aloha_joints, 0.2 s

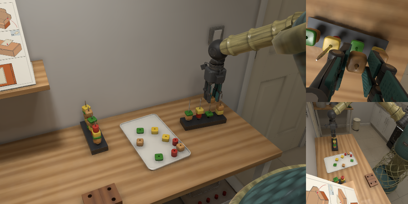R joints 131 44 21 85 -53 -60 26, 803 -511 146, 0 0 -100, -23 -97 0, 30. Torso joints 681. Base. Camera 30 260 814, 72 -42 -55, -50 -86 1
[2.281, 0.772, 0.359, 1.482, -0.931, -1.039, 0.451, 0.27, 0.681, 0.000, 0.000, 0.000]

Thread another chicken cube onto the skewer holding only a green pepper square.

[2.240, 0.774, 0.363, 1.482, -0.946, -1.000, 0.458, 0.26, 0.680, 0.000, 0.000, 0.000]
